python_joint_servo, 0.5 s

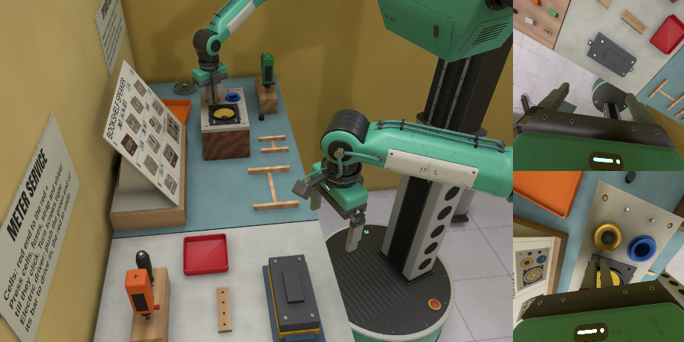R joints 23 65 -50 89 65 -67 -80, 481 -511 165, 0 0 -100, -99 -16 0, 8. L joints 53 52 -64 105 68 -91 48, 550 290 333, 0 0 -100, 0 -100 0, 110. Torso joints 930. Base. Camera 938 737 963, -34 -68 -65, -89 46 -1
right.servo_j([0.398, 1.136, -0.865, 1.557, 1.140, -1.166, -1.389])
right.gripper.move(0.008)
left.servo_j([0.933, 0.905, -1.123, 1.837, 1.188, -1.595, 0.840])
left.gripper.move(0.110)
torso.move(0.930)
base.move(0.000, 0.000, 0.000)

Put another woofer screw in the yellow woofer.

right.servo_j([0.394, 1.118, -0.870, 1.533, 1.130, -1.152, -1.395])
right.gripper.move(0.000)
